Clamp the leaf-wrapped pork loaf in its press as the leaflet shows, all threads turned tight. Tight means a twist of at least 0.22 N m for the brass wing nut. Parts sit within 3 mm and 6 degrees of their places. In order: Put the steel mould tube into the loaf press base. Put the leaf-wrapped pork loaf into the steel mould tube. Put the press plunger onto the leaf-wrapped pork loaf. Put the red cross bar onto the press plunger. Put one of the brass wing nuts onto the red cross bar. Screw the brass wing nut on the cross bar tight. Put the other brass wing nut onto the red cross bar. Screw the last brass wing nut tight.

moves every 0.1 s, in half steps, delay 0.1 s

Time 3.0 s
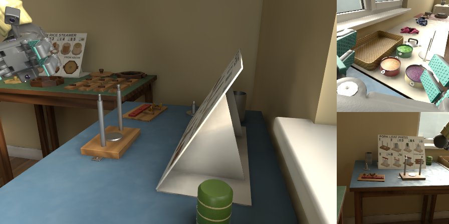C519 R436519350529516406407527476112e362410369

hold
B502500505
B509500517
B517500533
R506504502 B524501547
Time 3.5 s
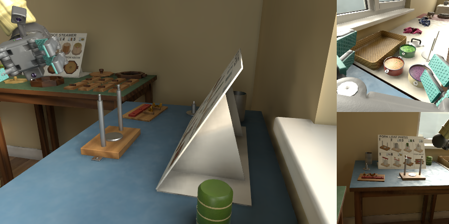C519 R441519354533516407408528472112e365410369

R505502503 B530502559
B534502565
B535502567
R500500500 B534502566
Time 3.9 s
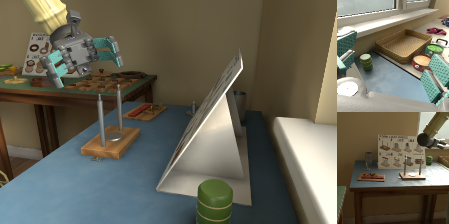C519 R465519377549516414414527456112e386410378

B531502560
B526501550
B520501536
B512501521
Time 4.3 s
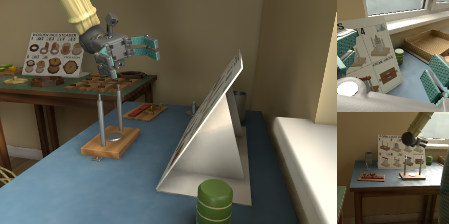C519 R483519403562516423423527443112e406410390

R497498498
R496498495
hold
hold
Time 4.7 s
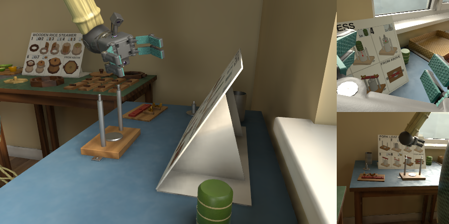C519 R485519406564516425424527441112e410410393

hold
hold
R511496516
R527496536501498503500
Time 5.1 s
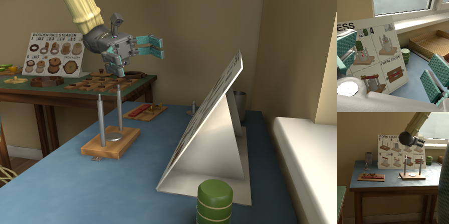C519 R485519406564516425424527441112e410410393

R542498560503496507500e516516515
R551500576505492510500e523522512
R556504586506488516500e528524509
R559508593507484522496e532526502
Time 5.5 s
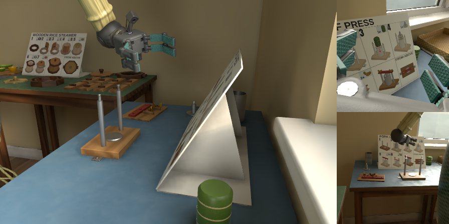C519 R495519420566522428425524439112e413413396

R560514596511482524500e535528497
R559518593511480526493e539530494
R558522595511478526500e544536495
R558524595511478526495e545542496
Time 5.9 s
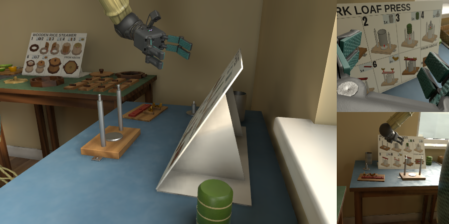C519 R508522440568539438429515431102e421420397

R559526593511480526500e548548500
R560526591511480526491e549552501
R560528591511478526500e551556502
R562530588513478528500e552564505
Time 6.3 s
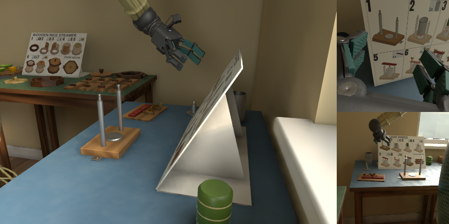C519 R521527460566557451437507422088e432430398

R564532585513480528500e551572509
R569532581511480526500e551580514
R576534573513478525500e551586517
R584536562513478525500e550594515
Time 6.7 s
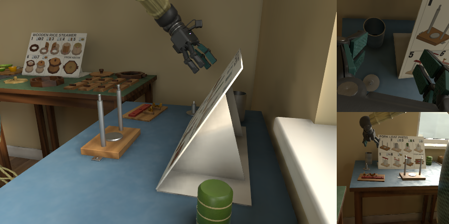C519 R535534478558574465448501415088e443446401

R593536534511480524500e548596507
R596536507510484521500e542594501
R587532476509488515500e535576487
R573530457506490509500
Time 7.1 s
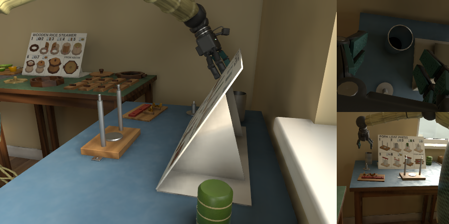C519 R555542484547585478459499409088e453467404

R550526459504494505500
R527524472
R510514488
R503504495
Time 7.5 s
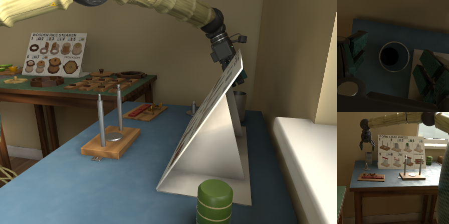C519 R564547476544588481462500408088e457476401

hold
hold
R500516493500498500496
R499532487
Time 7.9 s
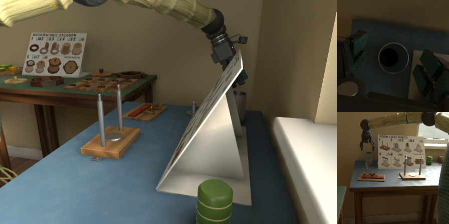C519 R565548476545587481462500407088e457476400

R499546490
R498550496e510524492
R497542501
R501530498
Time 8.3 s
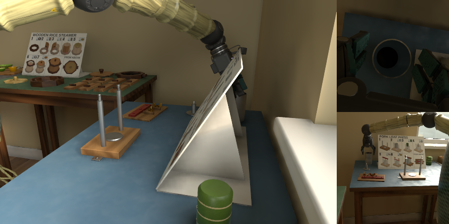C519 R564558474545587482463500407084e459480398

R500516500
hold
hold
hold
hold
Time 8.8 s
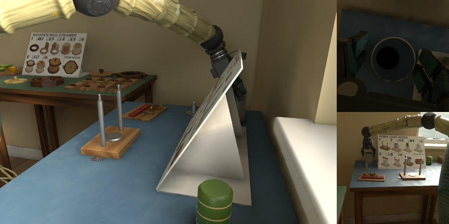C519 R564561474545587482463500407084e460482398

R500500500502500501460
R500498500502500501460
R500498500500500500460
R500500500500500500460
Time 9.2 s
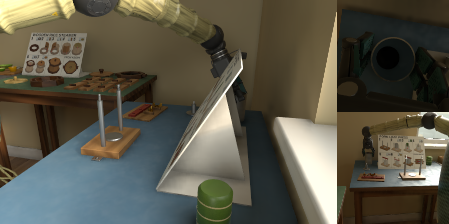C519 R565561474545588482463500407065e460482398

R500500500500500500490
R500500500500500500490
R500496500500500500490
R497480501
R492458505
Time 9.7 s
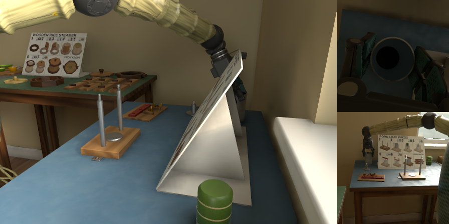C519 R564561474544588482463500407065e460482398

R470440516500496500500
R448434528498490499500e484444485
R429434533498482499500e482434472
R418436530500476500500e480426461
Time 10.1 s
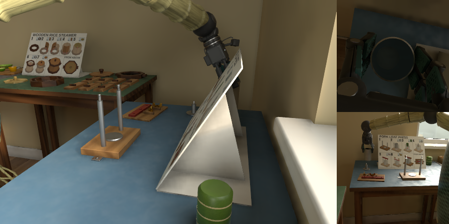C519 R557548478546587484468500405065e457473396

R409440522502470501500e478424445
R404446509502464501500e478426431
R403454487499460502500e478432412
R406458465499460502500e479440396
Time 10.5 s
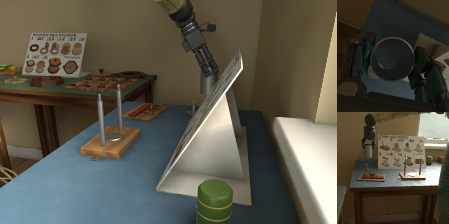C519 R537536482549587496492500400065e452456385

R414468442501460503500e478454379
R421478427501460503500e478466369
R428486416501460503500e478482362
R434490410499458502500e477494359
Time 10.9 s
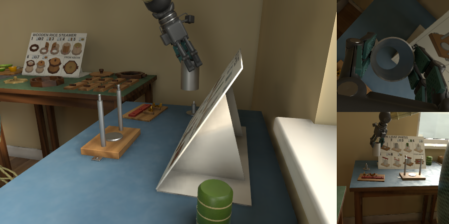C519 R519530469548587511522500402065e448445360

R438496408499458502500e475506358
R442500405501460503500e472516360
R440504404501460503500e466526361
R439506406500458500500e461534365
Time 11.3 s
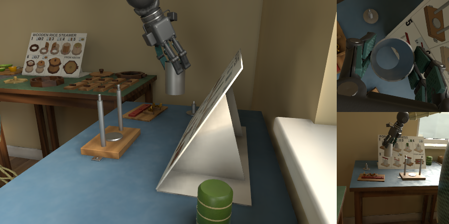C519 R505530449542587525550500414065e442445330

R434508410500458500500e458540370
R428512416499458502500e457544379
R421518427499460502500e455546392
R413522439499462502500e457544405
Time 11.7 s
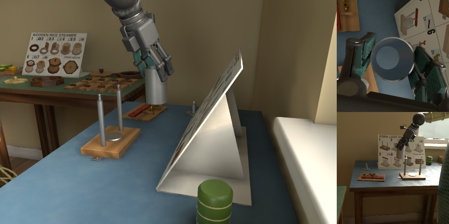C519 R491532430533587536575499433065e433453302

R402526456499466502500e461538425
R399528472499472502500e468528443
R406536491501480503500
R421538504501486503500
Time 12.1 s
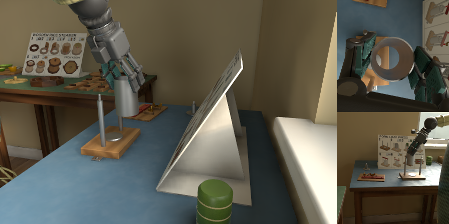C519 R470538421524587543588499452065e425461285

R451538506
R476532504
R492520502500498500500
hold
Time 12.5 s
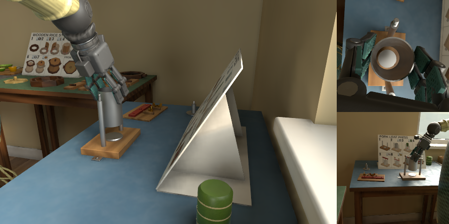C519 R461546422521587544590500456065e424462284

hold
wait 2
R500498500
R501506498
R502518497497502501500e509512501
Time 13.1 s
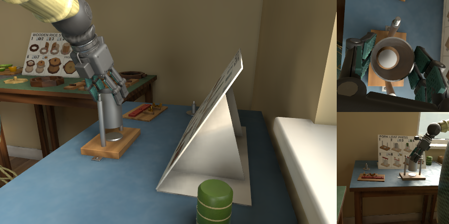C519 R460546422521587544590500457065e425463284

R502524497e511514502
R501526498
R501522498
R500520500
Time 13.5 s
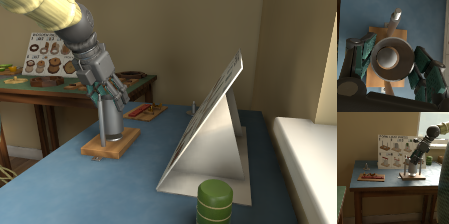C519 R461551422521588543590500456065e427465284

R500518500
R499516502
R500510500500500500515
R500504500
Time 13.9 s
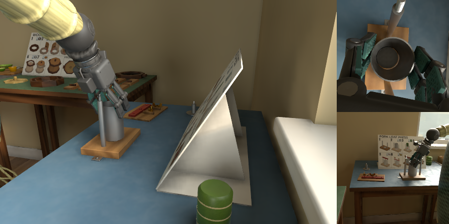C519 R461555422521588543590500456065e428467285

hold
hold
hold
hold
R500480500
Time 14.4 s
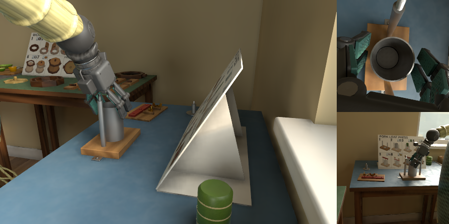C519 R461556422521588543590500456080e428467285

R501458498e484486492
R507438493e476482485
R516428482500504500500e468478479
R531426463500512500500e457480470
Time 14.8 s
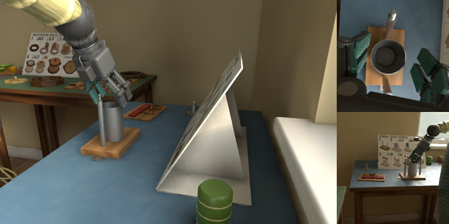C519 R462546420522588543590500456080e425464283

R544428447500520500500e452484464
R549438432499526502500e448488462
R549450420499532502500e445492460
R543464411500536500500e445500457
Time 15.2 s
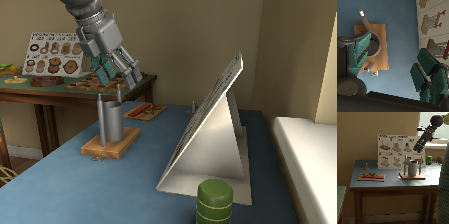C519 R472531407528588539581500441080e415461276

R540478405500538500500e445504457
R536492400497538501500e446510458
R532504399497538501500e449518457
R529512400498538499500e452520460
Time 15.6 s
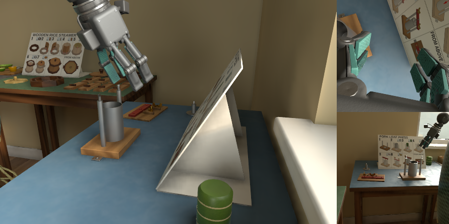C519 R480527386537588530562501421080e403462266

R526520398497538501500e455522463
R528524399497538501500e460526467
R531528401500538500500e464526472
R534532403499540502500e471524474
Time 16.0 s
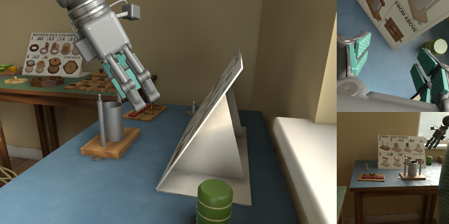C519 R487532364543588518537501407080e392468257

R538534405497540501500e482522484
R549538413497538501500e497516493
R561538420497538501500e513510501
R576534437497536501500e537500517
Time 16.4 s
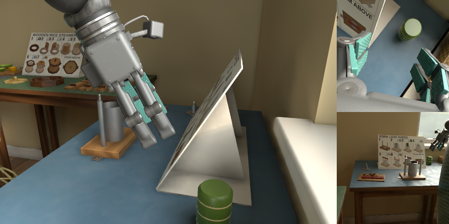C519 R496539343545589505509501400080e388473253

R588532457498532499500e554492530
R592530479498524499500e566490538
R587528494498516499500e567492541
R564526504498508499500e554494535
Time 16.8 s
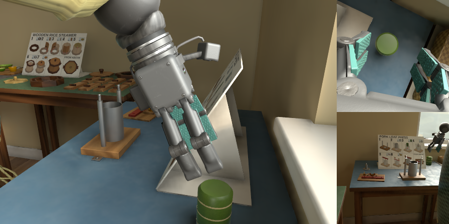C519 R515546335545589495488501401080e398472258

R539524506e535504520
R516512505
hold
R501500503
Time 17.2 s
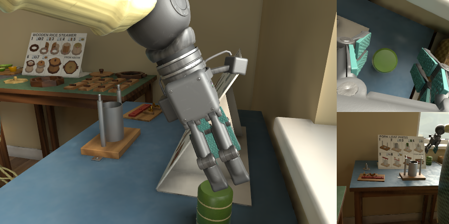C519 R522550335545589494485500401080e406472263

hold
hold
R499500502500502500500
R500508504
R499522509
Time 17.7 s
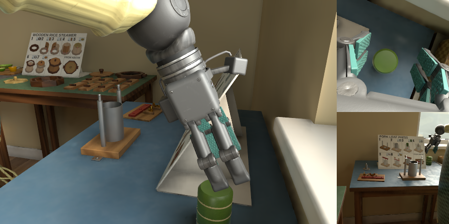C519 R522550335545589494485500401080e406472263

R499532509498500499496
R498534506
R498530503
R499528502
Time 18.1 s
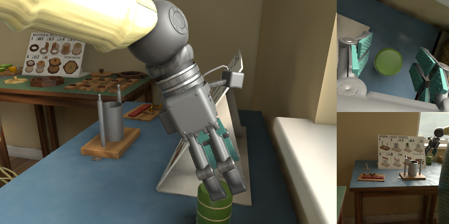C519 R522556337545589493485500401076e408473264

R500520500
R500508500
hold
hold
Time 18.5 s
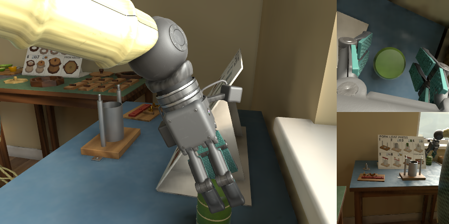C519 R522560337545589493485500401076e409474265

hold
R499500502500500500478
Re499508497
hold
R500500500
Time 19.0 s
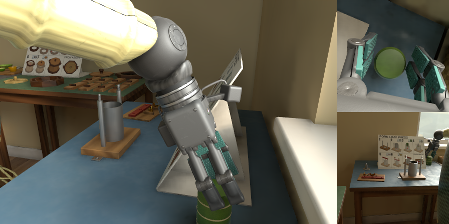C519 R522560337545589493485500401056e409475264

R500496500
R499480502
R493460500
R471444500500496500500
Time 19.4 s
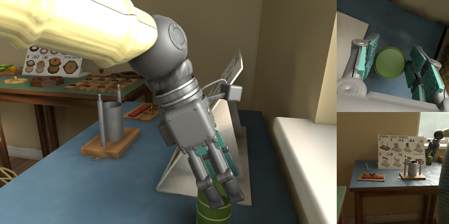C519 R522559337545589493485500401056e409475264

R447436501500490500500e451490473
R429434511500484500500e439494465
R421436523500476500500e438496467
R423440541499470502500e448496474
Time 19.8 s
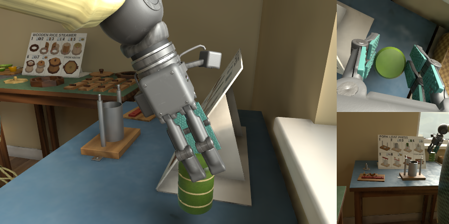C519 R512546337546589496492500400056e399472259

R430444557499466502500
R442450575500462500500
R453454587502462501500
R466460597502462501500e522476521
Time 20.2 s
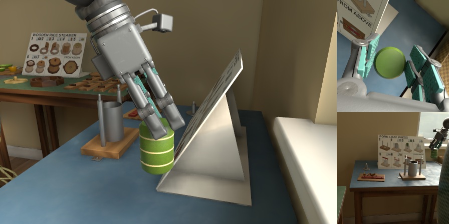C519 R497534349546589507517499401056e391470256

R472466601499462502500e535476527
R479470603499462502500e540474533
R479470606502460501500e543474537
R478472607502460501500e546476539
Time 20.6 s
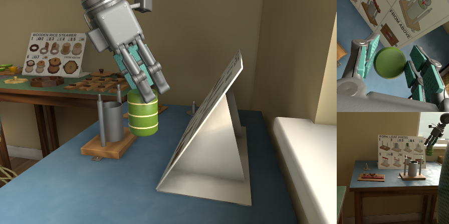C519 R490526370541589519543499410056e397464261

R479476606500462500500e548476543
R478480605500462500500e551480547
R472482606502462501500e551484547
R464484603502462501500e549486546
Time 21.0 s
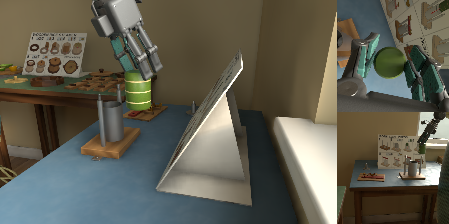C519 R485521392534589530567499426056e407459271

R455488599503462499500e544488545
R440494592503466499500e538490541
R429502580500472500500e532490535
R429514561500480500500
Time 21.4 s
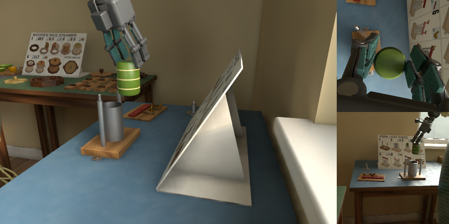C519 R475519414525589538584500446056e416455280

R435526546502488501500
R459532523502494501500
R483532508
R496520502
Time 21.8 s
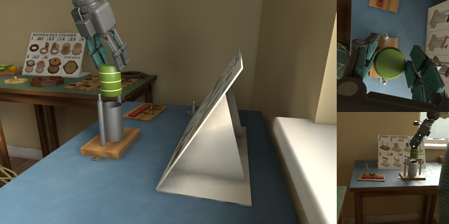C519 R463524424521589541589500455056e420453285

hold
hold
hold
R500510500500498500500
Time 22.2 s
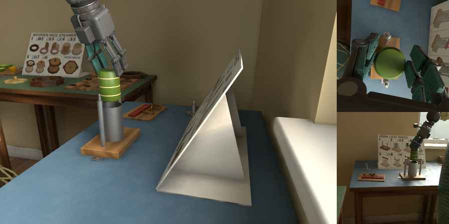C519 R462526424520589541590500455056e421454285

R498520499
R498524499
R500524500e509514501
R499528502
